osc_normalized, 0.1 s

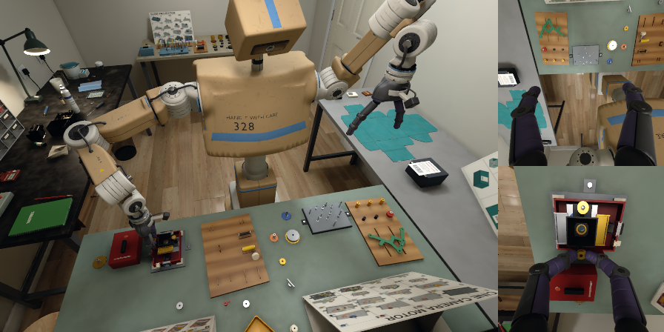R 293 -445 86, 0 0 -100, 100 0 0, 10, tips 0 -14 146, 0 13 146. L 298 282 478, 0 0 -100, 0 -100 0, 126, tips 0 75 146, 0 -74 147. Base. Camera 773 -179 888, -69 13 -71, 20 98 -1

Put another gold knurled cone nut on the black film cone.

[0.000, 0.000, 0.000, 0.000, 0.000, 0.000, 1.00, 0.000, 0.000, 0.000, 0.000, 0.000, 0.000, 0.000, 0.000, 0.000, 0.000, 0.000, 0.000, -1.00, 0.000, 0.000, 0.000, 0.000, 0.000, 0.000, 0.000, 0.000, 0.000]
